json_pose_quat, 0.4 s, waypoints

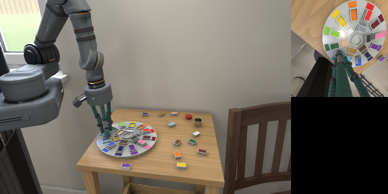R 316 -14 38, 6 -1 -100, 90 -44 6, 23. Base. Camera 307 -753 500, 22 89 -41, 97 -26 -4
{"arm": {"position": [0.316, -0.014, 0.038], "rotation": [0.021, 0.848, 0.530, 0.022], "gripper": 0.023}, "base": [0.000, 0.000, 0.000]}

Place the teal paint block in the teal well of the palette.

{"arm": {"position": [0.316, -0.014, 0.033], "rotation": [0.022, 0.848, 0.529, 0.023], "gripper": 0.038}}
